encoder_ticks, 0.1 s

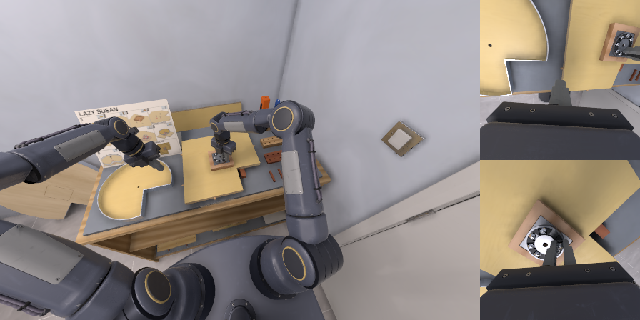R joints -7 57 15 73 -37 63 81, 564 -67 100, -1 0 -100, -70 -71 1, 12. L joints 25 31 32 91 -23 64 15, 495 210 200, 0 -26 -96, 2 -96 26, 0. Torso joints 552. Base. Head -14 52. Camera 47 -17 739, 60 -15 -79, -24 -97 0
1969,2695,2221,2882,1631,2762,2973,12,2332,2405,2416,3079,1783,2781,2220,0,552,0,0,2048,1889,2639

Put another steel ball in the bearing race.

1969,2695,2221,2882,1631,2762,2973,23,2332,2405,2416,3079,1783,2781,2220,0,552,0,0,2048,1890,2639
